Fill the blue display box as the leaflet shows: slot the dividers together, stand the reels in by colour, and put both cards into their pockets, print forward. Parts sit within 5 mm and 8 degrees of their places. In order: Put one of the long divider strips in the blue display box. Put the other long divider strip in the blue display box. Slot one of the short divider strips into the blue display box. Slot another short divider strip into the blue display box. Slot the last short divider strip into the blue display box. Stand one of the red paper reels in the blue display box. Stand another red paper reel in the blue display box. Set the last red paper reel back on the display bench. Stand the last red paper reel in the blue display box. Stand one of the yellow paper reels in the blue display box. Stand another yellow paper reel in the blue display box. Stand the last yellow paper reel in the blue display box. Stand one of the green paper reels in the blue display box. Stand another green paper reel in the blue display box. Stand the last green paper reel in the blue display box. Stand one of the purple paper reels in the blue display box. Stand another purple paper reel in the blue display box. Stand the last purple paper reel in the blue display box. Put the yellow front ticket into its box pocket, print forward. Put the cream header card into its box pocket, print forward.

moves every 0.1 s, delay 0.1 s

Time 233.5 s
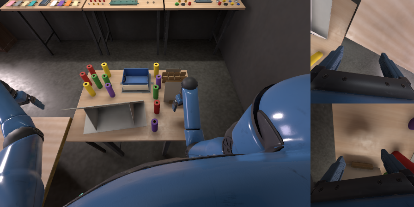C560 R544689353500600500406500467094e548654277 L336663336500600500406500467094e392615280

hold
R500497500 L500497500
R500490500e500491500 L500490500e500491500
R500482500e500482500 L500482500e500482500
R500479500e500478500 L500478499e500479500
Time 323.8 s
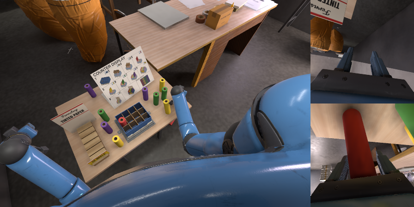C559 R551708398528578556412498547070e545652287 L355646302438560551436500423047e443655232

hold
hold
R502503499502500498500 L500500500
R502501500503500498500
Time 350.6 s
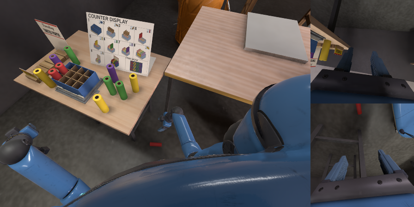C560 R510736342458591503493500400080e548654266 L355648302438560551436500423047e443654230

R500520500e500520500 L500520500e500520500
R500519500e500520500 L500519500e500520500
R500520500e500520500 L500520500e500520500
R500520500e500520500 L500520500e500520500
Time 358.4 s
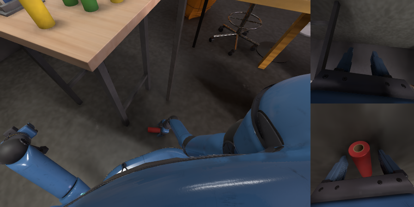C560 R508763340458591503493500400080e544653283 L355646302438560551436500423047e442655230

R500500500500500500460
R500500500500500500460
R499499500500500500460
R500499500500500500460
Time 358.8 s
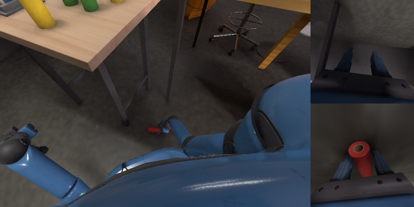C560 R508763340458591503494500400049e544653283 L355646302438560551436500423047e442655230

R500500500500500500490
R500500500500500500490
R500499500500500500490
R500492500
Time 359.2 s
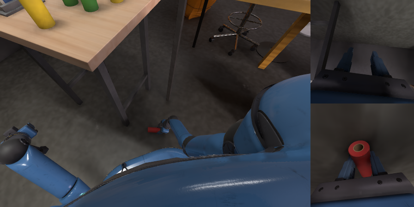C560 R508763341458591503494500400040e544653283 L355646302438560551436500423047e443655230

R500482500
R500468501500501501500
R499457502499503501500
R500461506497509503500
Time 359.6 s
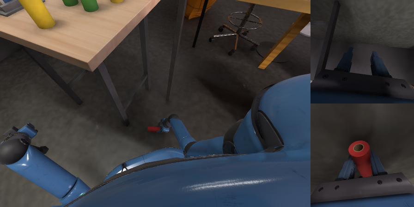C560 R508754341458591503493500400040e546655275 L355646302438560551436500423047e442655230

R500471511495514505500
R500478513494516505500
R500479513493516505500
R501478512493516506500
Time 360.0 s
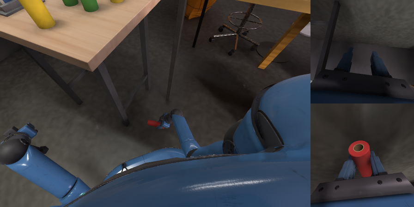C560 R508740344454589505475493404040e547655269 L355646302438560551436500423047e442655230

R502478511494516506500
R502478511493516506500
R502477511493516506500
R502476510493516506500
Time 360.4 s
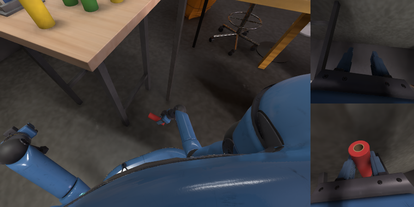C560 R509731350448585508453480414040e548655269 L355646302438560551436500423047e442655230

R503477509492515506500
R504476509492515506500
R504475508492515506500
R504475507492515507500
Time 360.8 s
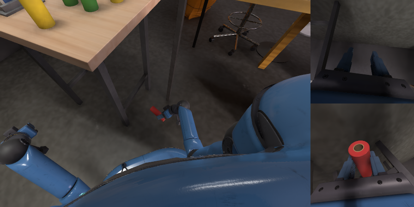C560 R511720354443581512436465431040e548655269 L355646302438560551436500423047e442655230

R505474507492515507500
R505474506492514507500
R505473505492514507500
R506473505491514507500
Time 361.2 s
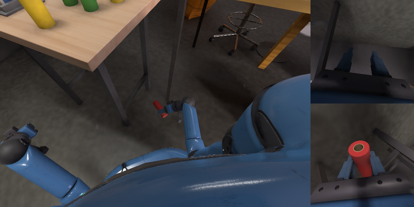C560 R513708357438577516427451452040e548655268 L355646302438560551436500423047e442655230

R506473504491514507500
R506472503491513507500
R507472501490513507500
R508472500490513507500
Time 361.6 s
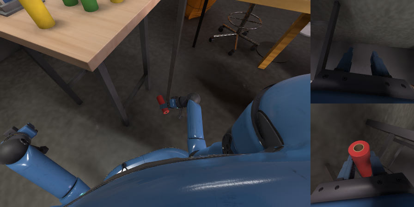C560 R516696358434572520425438477040e549655267 L355646302438560551436500423047e442655230

R507471500490513508500
R507471499490513508500
R508471497489513507500
R508472495489512507500
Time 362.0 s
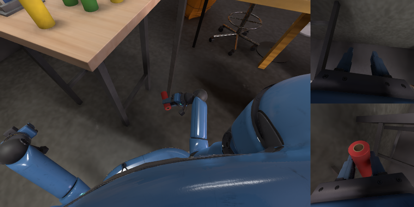C560 R519683358430568523431428502040e549655267 L355646302438560551436500423047e442655230

R508472494489512507500
R508472493489512507500
R508474493490511507500
R505480494492508505500
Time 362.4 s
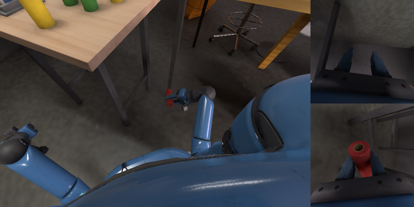C560 R523671356428564525442424528040e549655266 L355646302438560551436500423047e442655230

R503488496495505503500
R502494498
R501498499499501501500
hold
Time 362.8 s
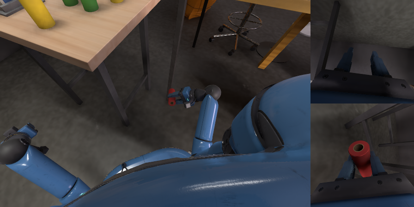C560 R525665354427563526449424539040e549655265 L355646302438560551436500423047e443655230

hold
hold
R500498501 L500498500
R500494500e500494500 L500494500e500494500
R500490500e500490499 L500491500e501490500
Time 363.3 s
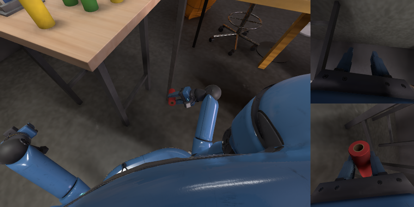C560 R525665354427563526449424540040e549655266 L355646302438560551436500423047e442655230

R500488500e500487499 L500488500e501487499
R500485500e500484500 L500485500e500484500
R500481500e500481500 L500481500e500481500
R500478500e500480500 L500478500e499480501
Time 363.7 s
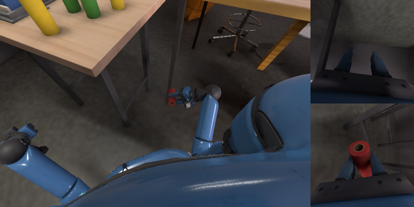C560 R525665354427563526449424540040e549655265 L355646302438560551436500423047e442655230

R500475500e500480501 L500475500e498480502
R500475500e500480502 L500475500e498480502
R500478500e500480500 L500479500e499480500
R500479500e500480500 L500480500e500480500
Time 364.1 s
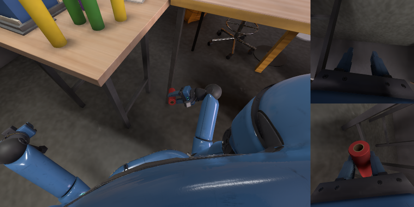C560 R525663354427563526449424540040e549655266 L355644302438560551436500423047e442655231

R500480500e500480500 L500480500e500480500
R500480500e500480500 L500479500e500480500
R500481499e500480499 L500481499e501480499
R500480499e500480499 L500480499e501480500
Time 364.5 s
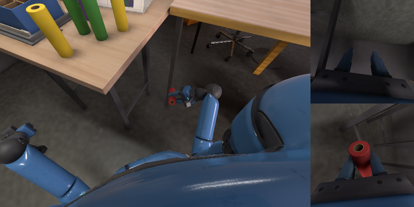C560 R525663354427563526449424540040e549654266 L355644302438560551436500423047e441654231

R500480500e500480500 L500481500e500480500
R500479500e500480501 L500480500e500480500
R500480500e500480500 L500480500e500480500
R500481500e500480500 L500480500e500480500
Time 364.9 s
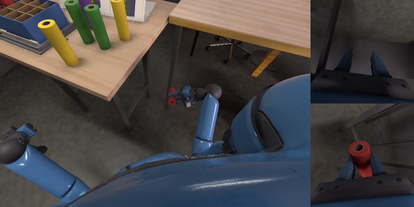C560 R525663354427563526449424540040e549655266 L355644302438560551436500423047e442655231

R500479500e500480500 L500479500e500480500
R500479500e500480500 L500479500e500480500
R500480500e500480500 L500480500e500480500
R500479500e500480500 L500480500e500480500
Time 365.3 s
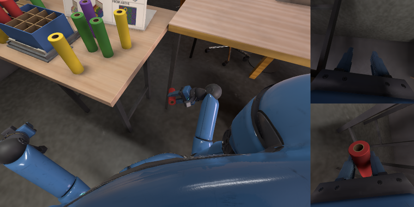C560 R525663354427563526449424540040e549655266 L355644302438560551436500423047e442655231

R500479500e500480500 L500480500e500480500
R500480500e500480500 L500480500e501480500
R500480500e500480500 L500480500e500480500
R500480500e500480500 L500480500e500480500
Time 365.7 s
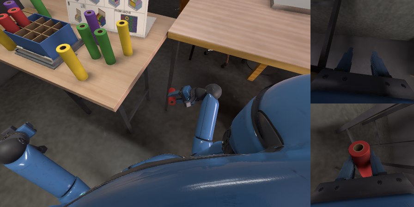C560 R525663354427563526449424540040e549655266 L355644302438560551436500423047e442655231

R501479500e500480500 L500479500e500480500
R501480500e500480499 L500480500e501480499
R500480500e500480499 L500480499e501480499
R500480499e500480499 L500481499e501480500
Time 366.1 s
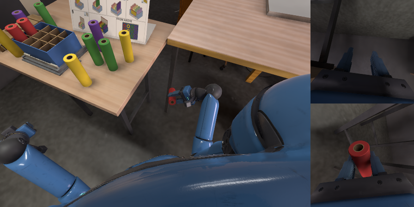C560 R525663354427563526449424540040e549655266 L355644302438560551436500423047e442655231

R500478499e500480500 L500479500e500480500
R500479500e500480500 L500479500e500480500
R500480500e500480500 L500479500e500480500
R500480500e500480500 L500480500e500480500
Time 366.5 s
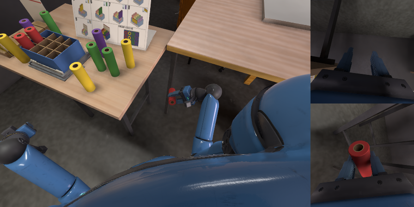C560 R525663354427563526449424540040e549655266 L355644302438560551436500423047e442655231

R500479500e500480500 L500480500e500480500
R500480500e500480500 L500481500e501480500
R500480500e500480500 L500480500e500480500
R500481500e500480499 L500481500e501480500
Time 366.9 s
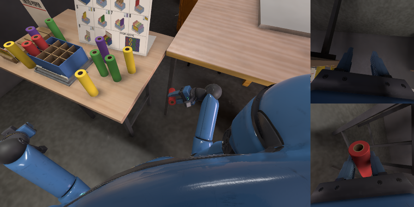C560 R525663354427563526449424540040e549655266 L355644302438560551436500423047e442655231

R500483500e500480498 L500483500e502480498
R500487500e499482498 L500487500e503482497
R500490500e500488499 L500491499e502488498
R500494500e500494500 L500494500e500494500
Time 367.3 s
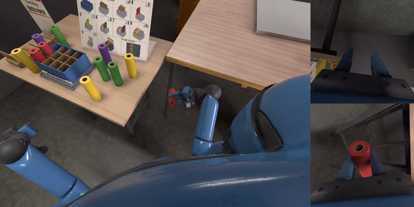C560 R525665354426563526449424540040e549655266 L355646302438560551436500423047e442655230

L500497500
hold
hold
hold
R500497500 L500498500
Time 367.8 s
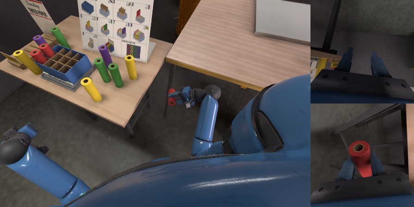C560 R525665354427563526449424540040e549655265 L355646302438560551436500423047e443655230

R500495500e500496500 L500495500e500496500
R500492499e500492499 L500492500e500492500
R500489499e500489499 L500489500e500489500
R500485500e500486500 L500486500e500486500
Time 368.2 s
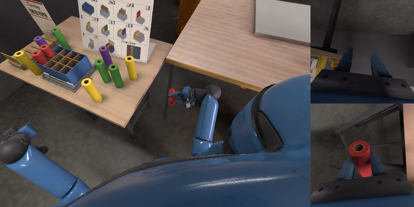C560 R525665354426563526449424540040e549655265 L355646302438560551436500423047e442655230

R500481500e500482500 L500482500e500482500
R500479500e500480500 L500479500e500480500
R501477500e500480501 L500476499e499480501
R501474500e501480502 L500474499e497480502
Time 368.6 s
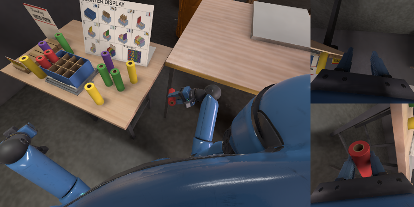C560 R525664354427563526449424540040e549655265 L355646302438560551436500423047e442655230

R500476500e500480501 L500477500e498480502
R500479500e500480500 L500480500e500480500
R500481500e500480499 L500481500e501480499
R500479500e500480500 L500479500e500480500
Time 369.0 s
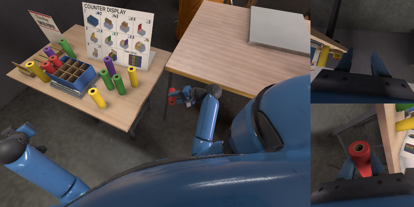C560 R525663354427563526449424540040e549655266 L355644302438560551436500423047e442655231

R500480499e500480500 L500480500e500480500
R500480499e500480500 L500479500e500480500
R500480500e500480500 L500480500e501480499
R500479500e500480500 L500479500e500480500
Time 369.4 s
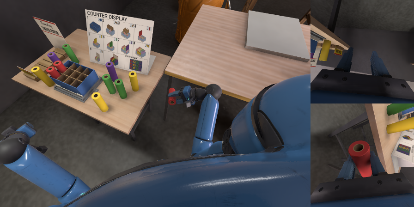C560 R525663353427563526449424540040e549655266 L355644302438560551436500423047e442655231

R500480500e500480500 L501481499e501480500
R500479500e500480500 L500479500e500480500
R500479500e500480500 L500479500e500480500
R500480500e500480500 L500480500e500480500
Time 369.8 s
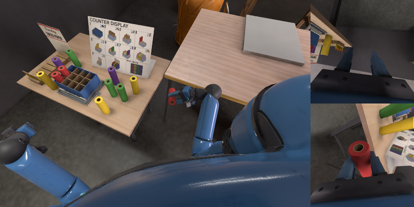C560 R525663354427563526449424540040e549654266 L355644302438560551436500423047e442654231

R500481500e500480499 L500481500e501480499
R500479500e500480500 L500480500e500480500
R500479500e500480500 L500479499e500480500
R500480499e500480500 L500480499e500480500
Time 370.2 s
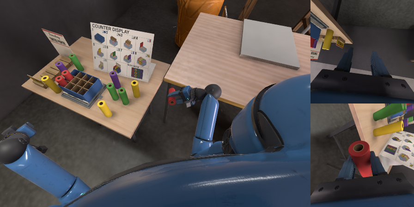C560 R525663354427563526449424540040e549655266 L355644302438560551436500423047e442655231

R500479499e500480500 L500479500e500480500
R500479500e500480500 L500480500e500480500
R500479500e500480500 L500480500e500480500
R500480500e500480500 L500481500e500480500
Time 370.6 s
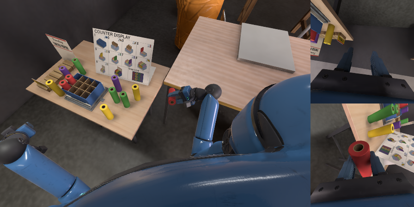C560 R525663354427563526449424540040e549654266 L355644302438560551436500423047e442654231

R500480500e500480500 L500480500e500480500
R500480500e500480500 L500479500e500480500
R500480500e500480500 L500479500e500480500
R501479500e500480500 L500479499e500480500
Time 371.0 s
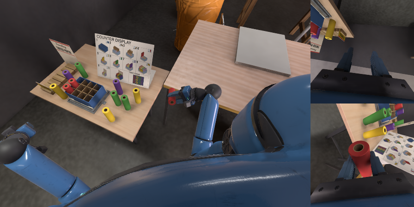C560 R525663354427563526449424540040e549655266 L355644302438560551436500423047e442655231

R501480500e500480500 L500480499e501480500
R500480500e500480499 L500481500e501480499
R500479499e500480499 L500480500e500480500
R500479499e500480500 L500479500e500480500
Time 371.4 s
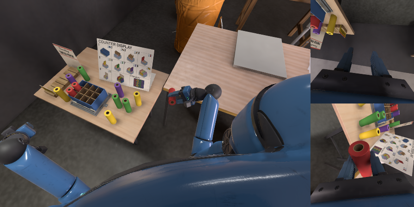C560 R525663354427562526449424540040e549655266 L355644302438560551436500423047e442655231

R500479500e500480500 L500479500e500480500
R500480500e500480500 L500480500e500480500
R500482500e500480499 L500482500e502480499
R500486500e499480498 L500486500e504480497
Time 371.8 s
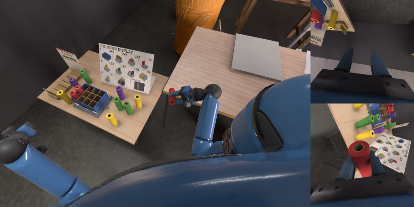C560 R525663354427563526449424540040e549655266 L355644302438560551436500423047e442655231

R500489500e500485498 L500490499e503486498
R500493499e500493499 L500493499e501493499
R500496499 Le499498500
hold
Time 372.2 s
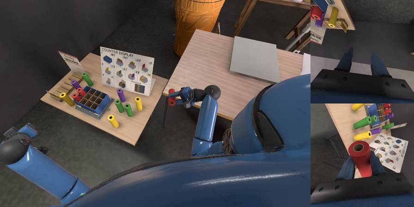C560 R525665354427563526449424540040e549655265 L355646302438560551436500423047e443655230

hold
hold
R500499500 B500502499
B501507496
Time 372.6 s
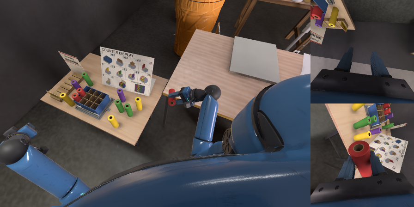C560 R525665353427563526449424540040e549655265 L355646302438560551436500423047e443655230

B503513492
B504518489
B505523486
L497501500 B506529483
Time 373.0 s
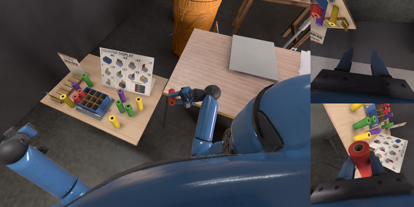C560 R524665354426562526449423540040e549655266 L354646302438560551436500423047e443655230

B507534480
B508539476
B509543473
B510547471
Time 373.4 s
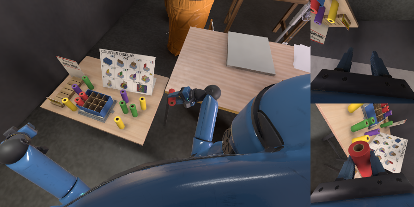C560 R524665354426562526449424540040e550655266 L355646302438560551436500423047e444655230

B511550469
B511554467
B512557465
B513560463
